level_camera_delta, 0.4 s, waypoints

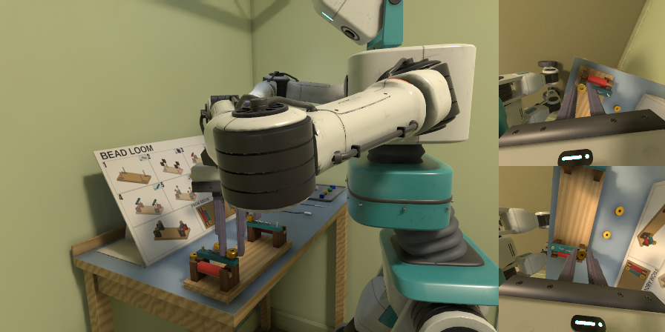R -5 268 784, 0 100 0, -88 0 48, 24. L -43 269 585, 0 100 1, -100 0 9, 24. Base. Camera 358, -1 18 98, 100 4 0

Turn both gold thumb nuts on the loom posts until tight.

R501501501500602500476 L499501498499604501476 B500500500
